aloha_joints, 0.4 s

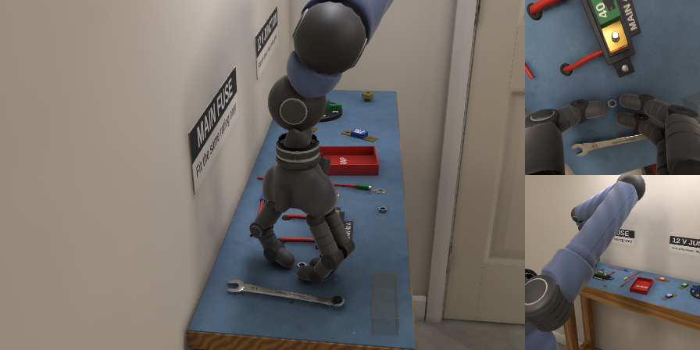R joints 120 5 -119 97 -60 26 25, 734 118 3, -1 1 -100, -91 41 1, 17, tips 0 -22 159, 15 20 160, -15 16 159. Torso joints 517. Camera 617 902 550, 19 -88 -44, -98 -19 -3
[2.090, 0.094, -2.084, 1.692, -1.050, 0.462, 0.437, 0.11, 0.000, -0.022, 0.159, 0.015, 0.020, 0.160, -0.015, 0.016, 0.159, 0.517]

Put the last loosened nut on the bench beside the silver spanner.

[2.090, 0.094, -2.084, 1.693, -1.049, 0.461, 0.437, 0.24, 0.000, -0.032, 0.160, 0.015, 0.028, 0.160, -0.015, 0.027, 0.160, 0.517]
